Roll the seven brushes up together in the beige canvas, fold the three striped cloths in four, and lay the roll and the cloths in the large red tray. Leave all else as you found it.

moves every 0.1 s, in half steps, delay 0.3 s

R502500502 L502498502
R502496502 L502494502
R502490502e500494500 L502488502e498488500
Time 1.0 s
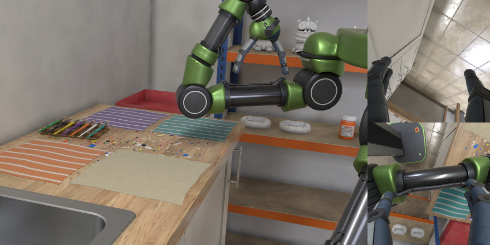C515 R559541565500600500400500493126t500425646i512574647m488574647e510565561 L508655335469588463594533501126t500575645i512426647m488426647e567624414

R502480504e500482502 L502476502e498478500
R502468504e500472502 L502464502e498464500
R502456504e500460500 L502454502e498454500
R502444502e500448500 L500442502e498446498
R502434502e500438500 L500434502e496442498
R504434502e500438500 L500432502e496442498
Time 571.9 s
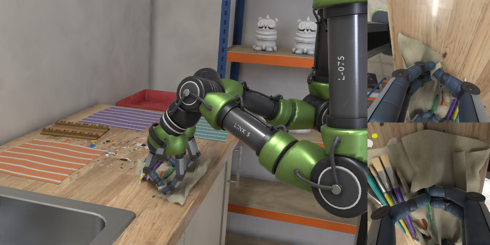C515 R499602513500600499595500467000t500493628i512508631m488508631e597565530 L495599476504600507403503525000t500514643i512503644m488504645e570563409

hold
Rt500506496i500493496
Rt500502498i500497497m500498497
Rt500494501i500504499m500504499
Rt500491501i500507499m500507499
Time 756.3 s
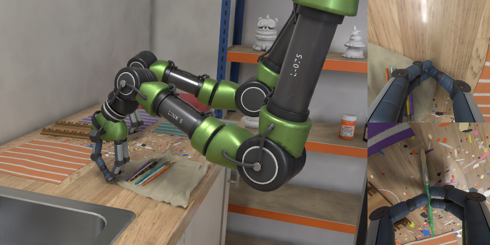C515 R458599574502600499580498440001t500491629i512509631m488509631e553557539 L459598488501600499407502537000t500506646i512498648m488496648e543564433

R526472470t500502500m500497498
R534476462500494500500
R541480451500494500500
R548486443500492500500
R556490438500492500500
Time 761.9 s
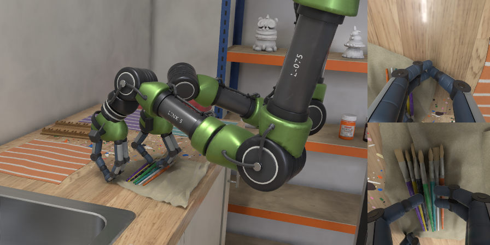C515 R486599510502600499591498459016t500483630i512516631m488516631e581565526 L459598488501600499407502537000t500506646i512498648m488496648e543564433

R507442544500496500500
R510446555
R510454565502496500500
R511464571502496500500
R511472573
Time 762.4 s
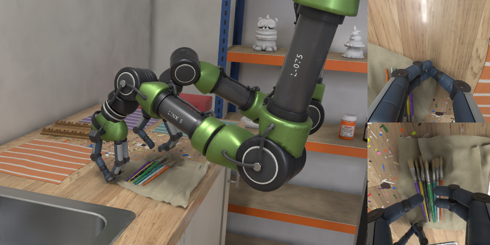C515 R486589516502600499592498460016t500483630i512516631m488516631e580564526 L459598488501600499407502537000t500506646i512498648m488496648e543564433

R508482566500498500500
R508488556500498500500
R505494542
R504496528
R503498514
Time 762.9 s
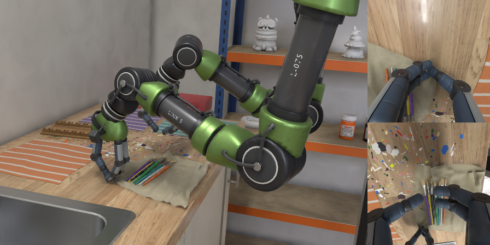C515 R488583530502600499592498462016t500483630i512516631m488516631e581565528 L459598488501600499407502537000t500506646i512498648m488496648e543564433

hold
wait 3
Rt500493507i500507506m500507506
Rt500475516i500524515m500524515
Rt500455517i500540517m500539517
R502498500t500453510i500546510m500546510
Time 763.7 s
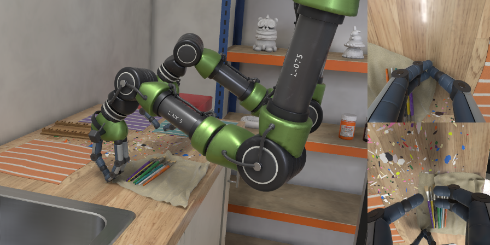C515 R488582535502600499593498462016t500483630i512516631m488516631e581565528 L459598488501600499407502537000t500506646i512498648m488496648e543564433

hold
Rt500483497i500518498m500518498
Rt500492498i500510498m500510498
hold
R502500500t500503499i500498499m500498499
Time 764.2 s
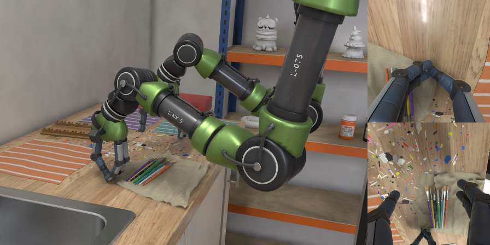C515 R488582535502600499593498462106t500437648i512559649m488559649e581565528 L459598488501600499407502537000t500506646i512498648m488496648e543564433

R502504500t500512500i500489500m500489500
R500508502
R500512504t500510499i500490499m500490499
R500512504500502500500t500510499i500490499m500490499
R500512504t500511499i500490499m500490499
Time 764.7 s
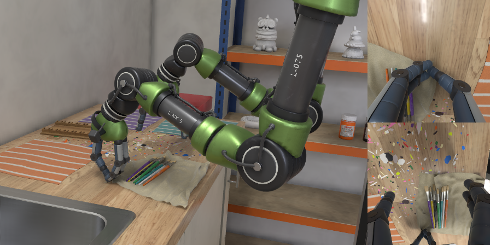C515 R488583535502600499593498463121t500430646i512568647m488568647e581565528 L459598488501600499407502537000t500506646i512498648m488496648e543564433

R500512502t500512500i500489500m500488500
R500512502500502500500t500513500i500488500m500487500
R500514502t500513500i500487500m500487500
R500514502500502500500t500512500i500488500m500488500
R500514502t500512500i500488500m500488500
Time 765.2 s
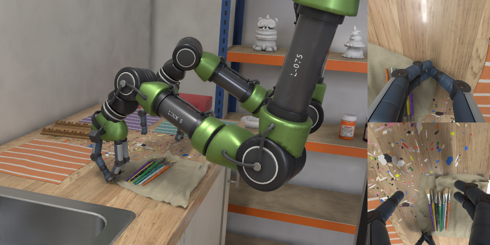C515 R488585536502600499592498462087t500447645i512552646m488552646e582565528 L459598488501600499407502537000t500506646i512498648m488496648e543564433

R500512502500502500500t500512500i500488500m500488500
R500512502t500512500i500488500m500488500
R502512502500502500500t500512500i500488500m500488500
R502514502t500512500i500488500m500488500
R502514502t500512500i500488500m500488500
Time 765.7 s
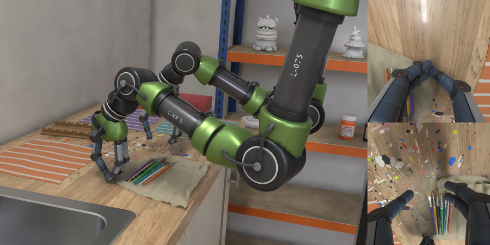C515 R488588536502600499592498461051t500466645i512534647m488533647e583565528 L459598488501600499407502537000t500506646i512498648m488496648e543564433

R500514500500502500500t500510500i500488500m500489500
R500512500t500506498i500495499m500495499
R502512500t500502500i500497500m500497500
R502514500t500505499i500496499m500496499
R502514498t500513495i500489496m500489496
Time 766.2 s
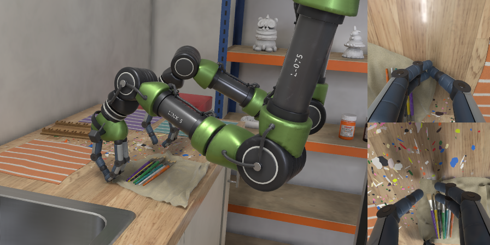C515 R487591537502600499591498460016t500483645i512517647m488516647e583565528 L459598488501600499407502537000t500506646i512498648m488496648e543564433

R502514498t500502499i500498499m500498499
R502512498t500508497i500493498m500493498
R502512500t500493504i500504503m500505503
R502512500m500504502
R502510500t500493503
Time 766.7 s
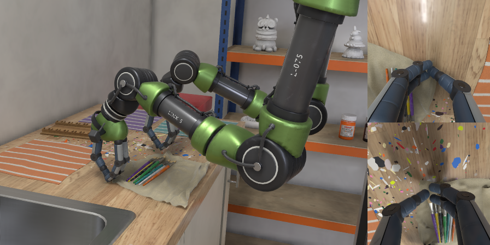C515 R487594537502600499591497459000t500494642i512508644m488507644e584565528 L459598488501600499407502537000t500506646i512498648m488496648e543564433

hold
Ri500501500
hold
hold
R502502500
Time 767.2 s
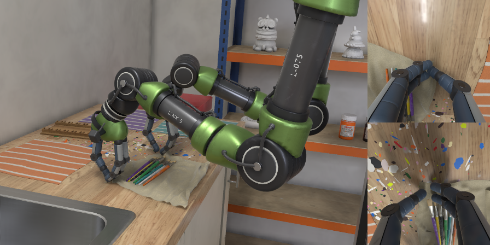C515 R487597537502600499591497459007t500487646i512511647m488512646e585565528 L459598488501600499407502537000t500506646i512498648m488496648e543564433

R500506500
R500508500
R500508500
R500508500
R500508500
hold
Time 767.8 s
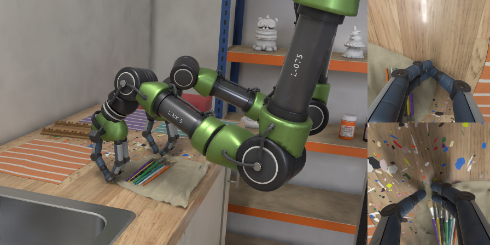C515 R487598537502600499591497459008t500487646i512512647m488512646e585565528 L459598488501600499407502537000t500506646i512498648m488496648e543564433

hold
hold
hold
R500502500
R496502500
R490502503500498500500
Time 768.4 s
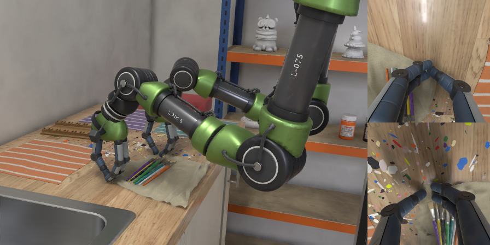C515 R487599537502600499591498459007t500487645i512512647m488512646e585565528 L460598488501600499407502537000t500506646i512498648m488496648e543564433

R484500505
R480500507500496500500t500498501
R477500510i500501500
R477500510500496500500
R477500510t500498501
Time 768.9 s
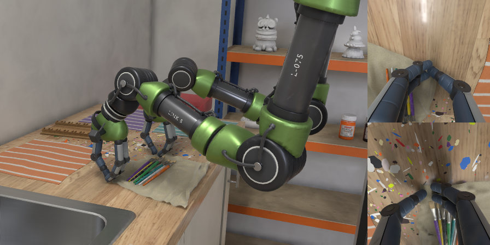C515 R486599537502600499592498460007t500488645i512512647m488512646e584565528 L460598488501600499407502537000t500506646i512498648m488496648e542564433

R475500510500496500500t500497501 L500498500
R475500510
R475500510500496502500 L496498500500498500500
R472500508 L494500500
R474500508500496500500 L490500501500496500500
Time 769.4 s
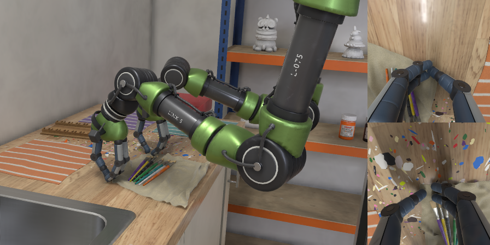C515 R480599539502600499592497462008t500488645i512512647m488512646e579564529 L459598488501600499407502537000t500506646i512498648m488496648e542564433

R472500508 L488498503
R474500508500496500500 L486498503500496500500
R474500508 L484498503500496500500
R474500508t500498501 L482500503
R474500508500498500500 L480498505500496500500
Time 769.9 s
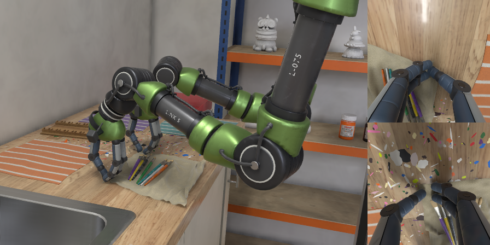C515 R475599541502600499593498464008t500487645i512512647m488512646e573564529 L458598488502600499407502536000t500506646i512498648m488496648e541563434

R476500508 L478498505
R476502508500498500500 L480498505
R480502507 L482500503500498500500
R484500505500498500500 L486500503
Rt500498501
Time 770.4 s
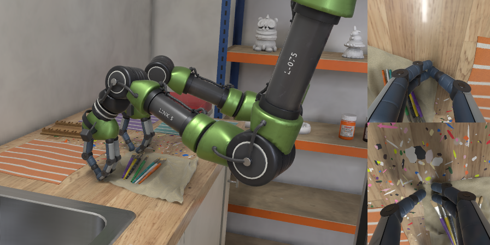C515 R469599543502600499594498466009t500487646i512512647m488512646e568562530 L454598489502600499406502533000t500506646i512498648m488496648e538562436

L496498500
hold
hold
hold
hold
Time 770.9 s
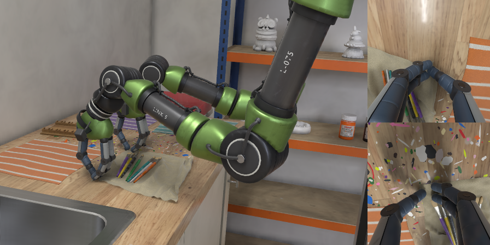C515 R466599544502600499594498467008t500487646i512512647m488512646e565562531 L451598490502600499405502532000t500506646i512498648m488496648e536562437

hold
hold
R502496498
R504490498
R504490498500502502500t500499500
